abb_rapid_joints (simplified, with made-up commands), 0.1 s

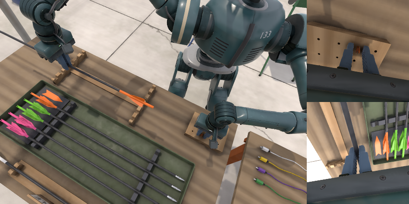R joints 12 128 -37 90 -50 72 85, 291 -606 1017, 0 1 -100, 95 -31 0, 7. L joints 79 10 -92 98 -101 87 -109, 384 -36 841, 0 -1 -100, -30 -95 0, 20. Torso joints 348. Base. Camera 664 -260 1517, -50 -1 -87, -17 98 9
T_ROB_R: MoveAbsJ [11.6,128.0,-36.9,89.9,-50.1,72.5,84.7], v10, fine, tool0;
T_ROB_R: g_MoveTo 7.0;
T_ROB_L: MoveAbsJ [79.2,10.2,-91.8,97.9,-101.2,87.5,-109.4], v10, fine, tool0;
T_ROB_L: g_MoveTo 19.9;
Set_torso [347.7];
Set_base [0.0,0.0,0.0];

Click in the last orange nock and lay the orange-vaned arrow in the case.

T_ROB_R: g_MoveTo 0.0;
T_ROB_L: g_MoveTo 0.0;
Set_base [0.1,0.1,0.0];
